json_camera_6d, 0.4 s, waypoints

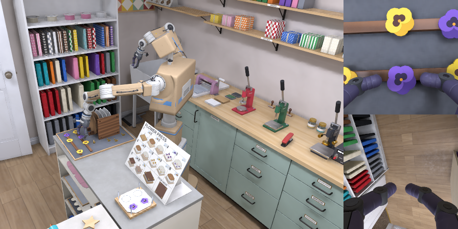R -317 -409 2481, -41 67 62, 38 74 -55, 12, tips 0 -14 146, 0 14 146. L -636 158 2064, -33 91 26, -60 -41 69, 49, tips 0 33 131, 0 -32 131. Base. Camera 2031, 5 -88 -48
{"right": {"position": [-0.317, -0.409, 2.481], "rotation": [0.827, -0.012, 0.562, 0.385, 0.741, -0.550], "gripper": 0.012, "thumb": [0.000, -0.014, 0.146], "index": [0.000, 0.014, 0.146]}, "left": {"position": [-0.636, 0.158, 2.064], "rotation": [-0.731, -0.067, -0.679, -0.600, -0.412, 0.686], "gripper": 0.049, "thumb": [0.000, 0.033, 0.131], "index": [0.000, -0.032, 0.131]}, "base": [0.000, 0.000, 0.000]}

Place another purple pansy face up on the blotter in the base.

{"right": {"position": [-0.317, -0.409, 2.481], "rotation": [0.827, -0.013, 0.562, 0.385, 0.741, -0.550], "gripper": 0.012, "thumb": [0.000, -0.014, 0.146], "index": [0.000, 0.015, 0.146]}, "left": {"position": [-0.636, 0.158, 2.065], "rotation": [-0.731, -0.066, -0.679, -0.600, -0.412, 0.686], "gripper": 0.034, "thumb": [0.000, 0.023, 0.130], "index": [0.000, -0.024, 0.131]}, "base": [0.000, 0.000, 0.000]}
